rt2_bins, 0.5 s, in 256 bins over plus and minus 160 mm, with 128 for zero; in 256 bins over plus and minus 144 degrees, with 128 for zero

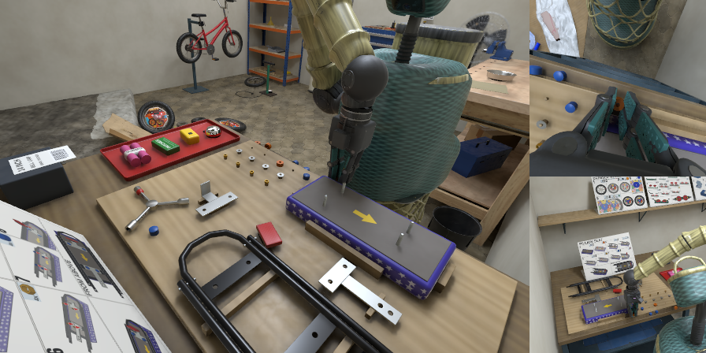R 467 127 48, 0 0 -100, -7 100 0, 15. Camera 978 428 415, -55 -62 -56, -77 64 5

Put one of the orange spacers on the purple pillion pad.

0 140 161 180 128 128 128 224
